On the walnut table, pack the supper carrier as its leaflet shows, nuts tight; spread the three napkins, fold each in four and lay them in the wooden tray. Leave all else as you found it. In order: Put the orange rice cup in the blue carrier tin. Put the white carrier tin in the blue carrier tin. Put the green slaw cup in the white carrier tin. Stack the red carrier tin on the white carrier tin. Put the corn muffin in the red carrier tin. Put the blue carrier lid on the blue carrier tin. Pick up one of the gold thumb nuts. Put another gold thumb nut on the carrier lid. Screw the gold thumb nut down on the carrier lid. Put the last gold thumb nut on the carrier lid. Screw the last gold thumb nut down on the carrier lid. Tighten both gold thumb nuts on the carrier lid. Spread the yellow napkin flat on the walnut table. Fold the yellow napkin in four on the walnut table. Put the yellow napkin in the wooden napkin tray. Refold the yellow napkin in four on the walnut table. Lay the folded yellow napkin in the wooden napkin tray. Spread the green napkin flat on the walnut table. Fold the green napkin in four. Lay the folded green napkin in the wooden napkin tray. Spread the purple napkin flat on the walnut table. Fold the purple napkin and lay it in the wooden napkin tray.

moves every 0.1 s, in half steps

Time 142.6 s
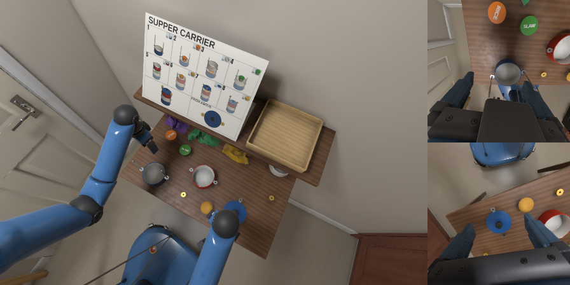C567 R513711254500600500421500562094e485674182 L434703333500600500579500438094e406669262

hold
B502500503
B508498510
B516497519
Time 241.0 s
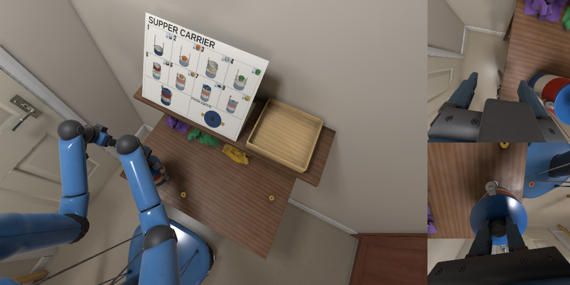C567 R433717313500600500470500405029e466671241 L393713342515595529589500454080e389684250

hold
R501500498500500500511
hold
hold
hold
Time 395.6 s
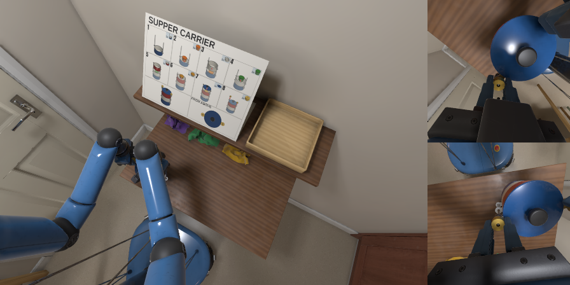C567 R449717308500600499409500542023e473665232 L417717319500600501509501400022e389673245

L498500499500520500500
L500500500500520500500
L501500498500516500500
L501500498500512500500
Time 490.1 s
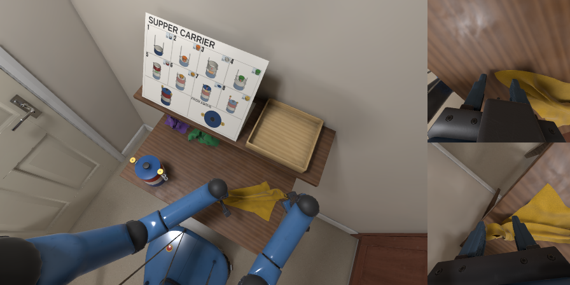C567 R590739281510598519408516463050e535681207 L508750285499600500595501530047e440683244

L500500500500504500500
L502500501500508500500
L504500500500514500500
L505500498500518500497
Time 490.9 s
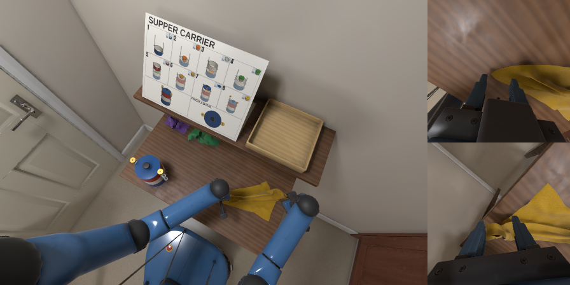C567 R590739281510598519408516463050e535681207 L510751285499600500600501506044e442683245

L507500499500530500500
L507500499500530500500
L507502499500530500500
L506502501500530500500
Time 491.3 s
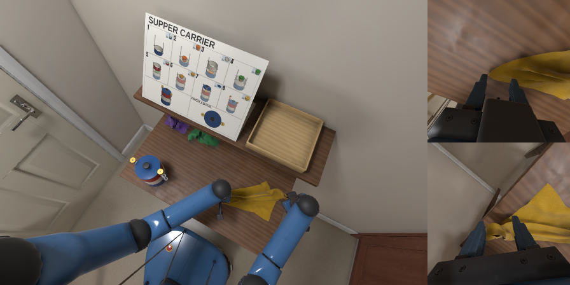C567 R590739281510598519408516463050e535681207 L511751284499600500598501480044e443682245

L506502501500530500500
L507502499500530500497
L507502499500530500500
L507502499500528500500
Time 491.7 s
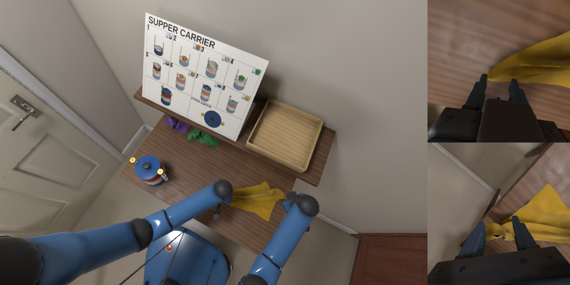C567 R590739281510598519408516463050e535681207 L513752284499600500591501458044e445682246

L504506500500522500497
L503510499500516500497
L502512501
L500516500500502500500
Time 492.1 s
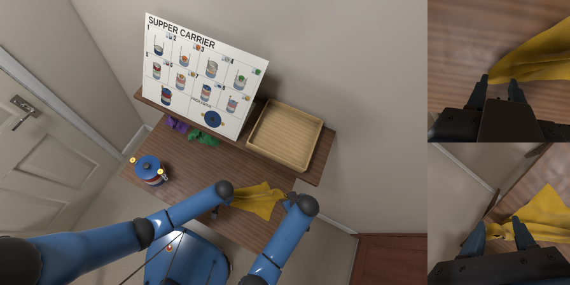C567 R590739281510598519408516463050e535681207 L514754284499600500585501447041e446681246

L500516500
L500512500
L500508500
L498506499
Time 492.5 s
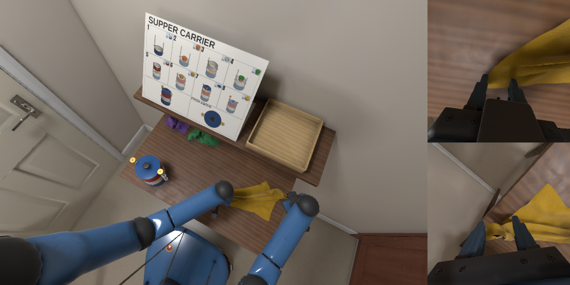C567 R590739281510598519408516463050e535681207 L514757285499600500585501447041e446681246

hold
hold
hold
L500502500
L500504500
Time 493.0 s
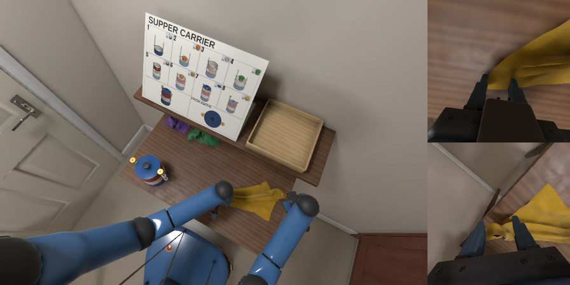C567 R590739281510598519408516463050e535681207 L514757284499600500585501447041e446681246

L500506500
L500506500
L500508500500500500492
hold
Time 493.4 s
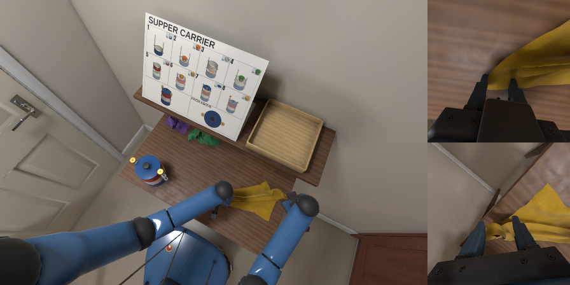C567 R590739280510598519409516463050e535681207 L514758285500600500585501447041e447681247

hold
hold
L496506498499500502503
hold
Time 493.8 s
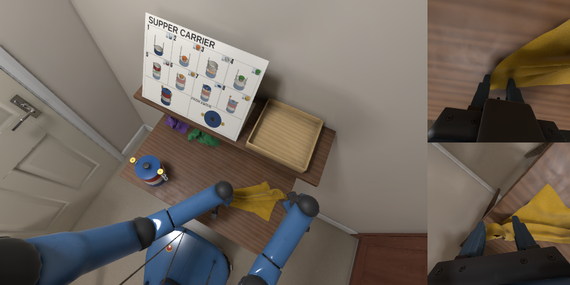C567 R590739280510598519408516463050e535681207 L514758284500600500585500447033e446681246

L498506499499500502495
hold
hold
L496508498
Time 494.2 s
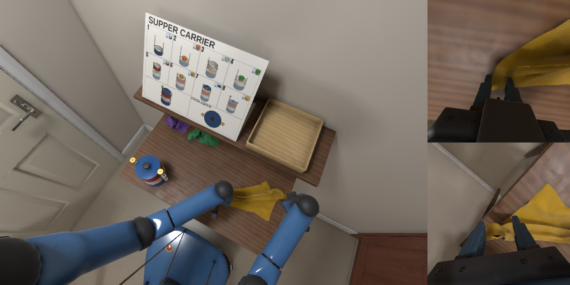C567 R590739280510598519408516463050e535681207 L514758284500600500585500447028e447681247

hold
L496506498
L496506498499500502493
hold
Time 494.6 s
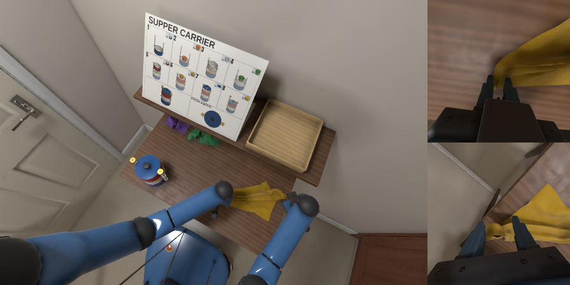C567 R590739280510598519408516463050e535681207 L514758284500600500585500447022e447681247

hold
L496508500
L496508500499500502494
hold
L496506498
hold
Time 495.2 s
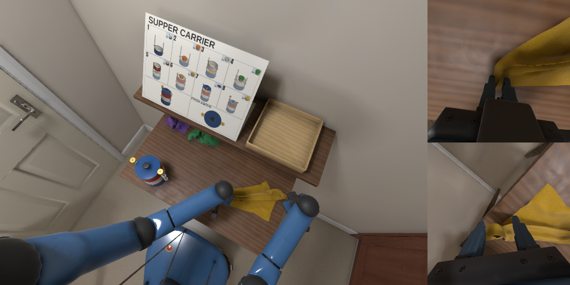C567 R590739280510598519408516463050e535681207 L514758284500600500584500446016e447681247

L496506498499500502494
L496508498
hold
L496506500
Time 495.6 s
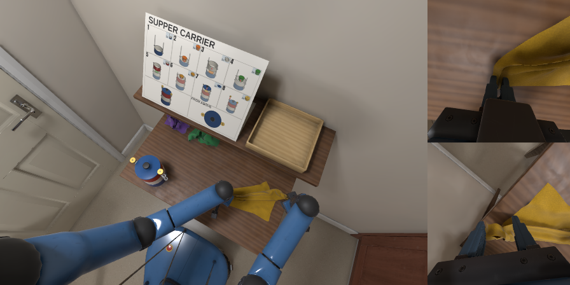C567 R590739280510598519408516463050e535681207 L514758284500600500584500446011e447681247

L496506500499500502496
hold
L496508498500500500503
hold
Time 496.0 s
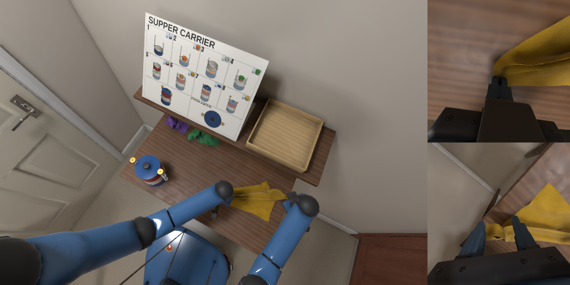C567 R590739280510598519408516463050e535681207 L514758285500600500584500446005e447681247

L496506498499500502497
hold
L498506499499500502497
L496508498
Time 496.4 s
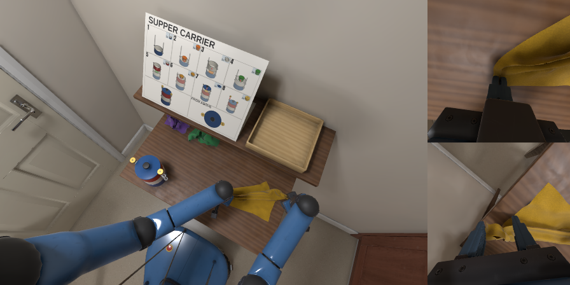C567 R590739281510598519408516463050e535681207 L514758285500600500584500446002e447681247

hold
L496506498
L496506498500498500497
L496508498
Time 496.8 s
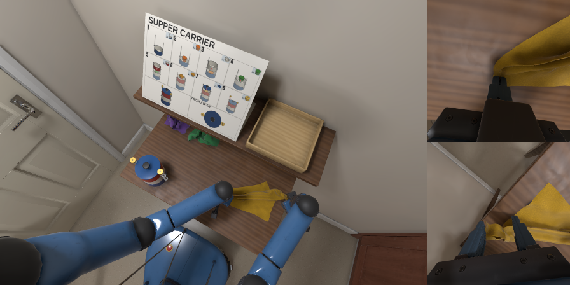C567 R590739281510598519408516463050e535681207 L514758285500600500585500447002e447681246

L496508498499500502500
hold
hold
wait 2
R500500500498496499500 L496506498
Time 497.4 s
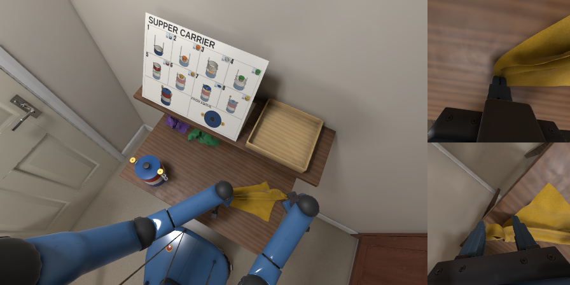C567 R590739280510598519408516463050e535681207 L514758285500600500585500447002e447681247

R498500499498494499500 L496504498
R496502500498490499500 L496498498
R492504498498486499497 L496492500
R490504498496482498500 L495484502500496500500
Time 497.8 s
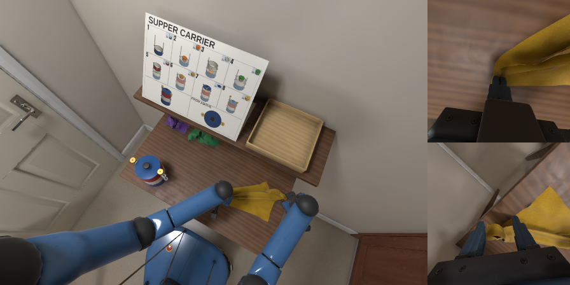C567 R590740280509598518412516456050e535681207 L514757285499600500585501447002e446681246

R488504497497476496500 L489480504499494497500
R488506497497474496500 L482478505500492496500
R486506496496474498500 L480476506500488496500
R486506496495474497500 L476474509498486495500
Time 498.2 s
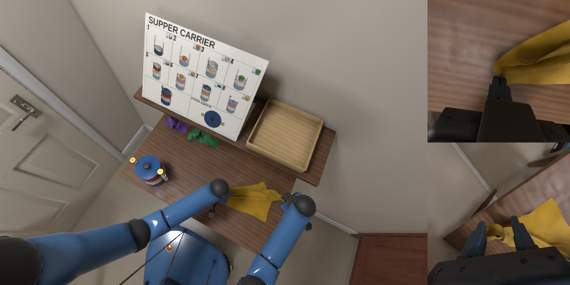C567 R587741280508598517422517440047e534681206 L510752285502600500588498452002e442683245

R488508497495472496497 L473474510498484495500
R487508499497472496500 L471476511499484493500
R487506499497474496500 L473476511499484493500
R488504497495474496500 L471476511498482495500
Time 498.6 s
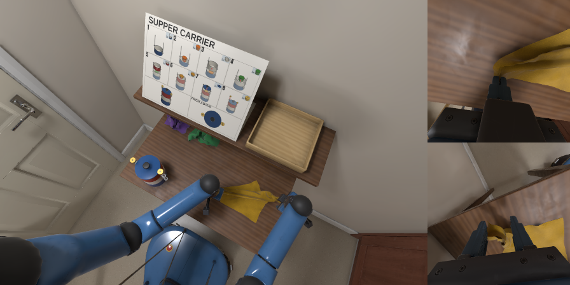C567 R584743279507599516436517425044e532682206 L505747288508600499593493463002e435684242

R488506497495474497500 L471476511500482496500
R488506497496474498500 L473474511501484494500
R488506497497474496497 L471474511499484493500
R488506497497474496500 L472476509498484495500
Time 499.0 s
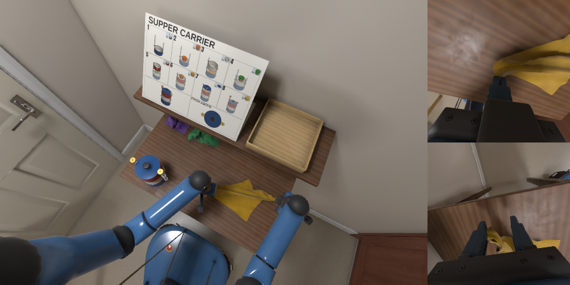C567 R582744278507599514451515414044e531682205 L499742290512599500596489474002e429686240

R488506497497474496496 L473478510500484496500
R490506498496480498500 L478480510500486496500
R492504498496484498500 L483484508500490496500
R496502498498490499500 L489490504499494497500
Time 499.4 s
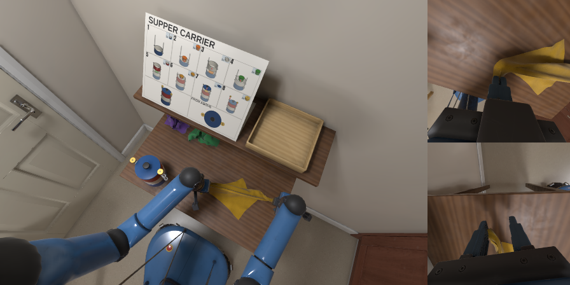C567 R580745278506599512468514406040e531682205 L493737292516599501598484485002e426686238

R498502499498494499500 L493494501498496499500
L497498501500498500500
hold
hold
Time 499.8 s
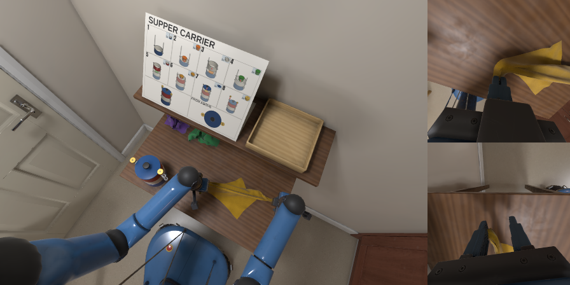C567 R579746278506599512471513405040e531682205 L492736293516599501598484487002e425686237

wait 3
L497500501
R503500499 L495498502
R505500498 L491498500
R505500498 L490498502
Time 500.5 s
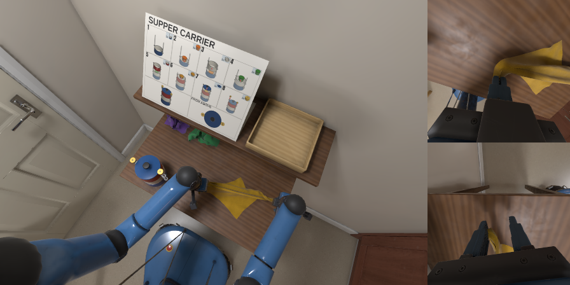C567 R580746278506599512471513405040e531682205 L491736293516599501598484487002e425686237

R505500498 L490498502
R507500499 L490496502
R507500499 L488498501
R507500499 L488498501
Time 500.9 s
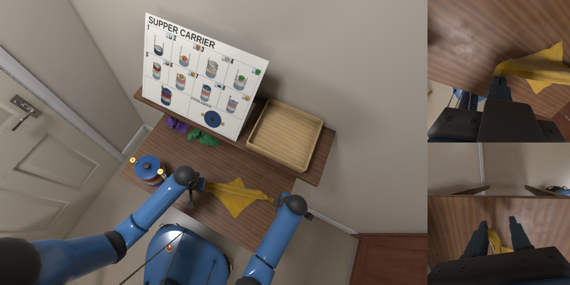C567 R581746277506599512471513405040e531682205 L489735293517599501598484487002e424686236

R507500499 L490498502
R508500497 L489498504
R508500497 L488498503
R507500499 L488498501
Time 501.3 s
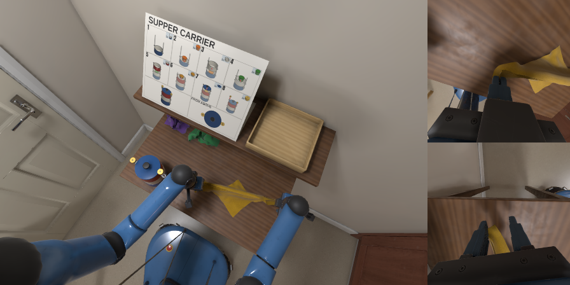C567 R583746277506599512471513405040e532682206 L487735294517599501598483487002e423686236

R507500499 L488498501
R508500497 L488498501
R508500497 L488498503
R509500500 L486496502
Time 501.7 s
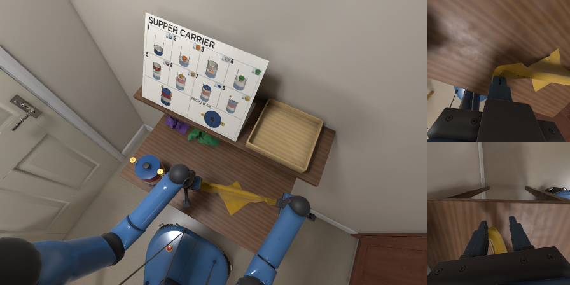C567 R584746277506599512471513405040e533681206 L485735294517599501598483487002e422686235

R509500500 L486496502
R510498498 L486498502
R512498497 L486498502
R512500497 L485498504
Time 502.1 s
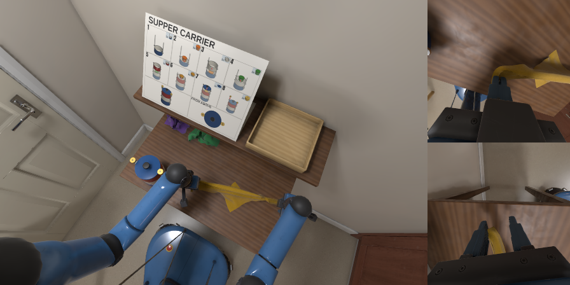C567 R585746277506599512471513405040e533681206 L483734294518598501598483486002e421687234

R500500500500500500500 L500500500500500500500
R498498499 L503502499499498502500
R503498499501502498500
hold
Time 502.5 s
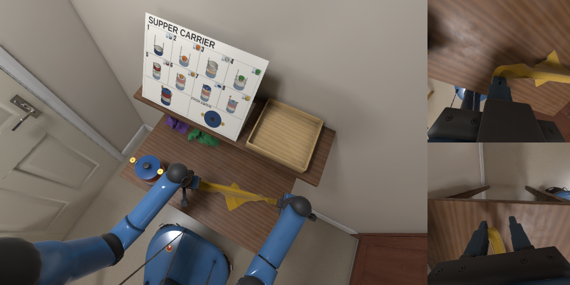C567 R584746277505599512472513405040e533681206 L484734294518598500597482486002e422687234

L496498500
hold
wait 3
R505496498501502498500 L496500500501498503500
R504496495504504502500
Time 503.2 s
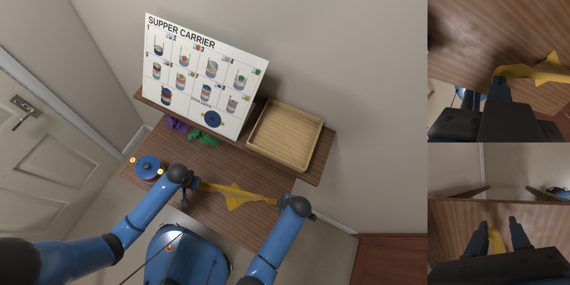C567 R584746277505599513472514405040e533681206 L484734294518598500598483486002e422687234

R502494492508504506500
R502492490513504510500
R501490487516504512500
R500490485516504514500 L495500502
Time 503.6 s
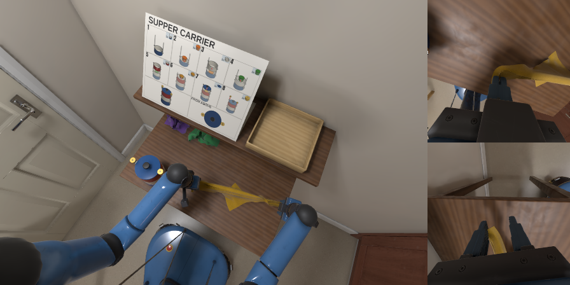C567 R583745275497597523468521408040e532683202 L484734294517598500598483486002e422687234

R500488487514504518500
R500486487512504521500
R499484484509502524500
R499484484506502525500 L496500500
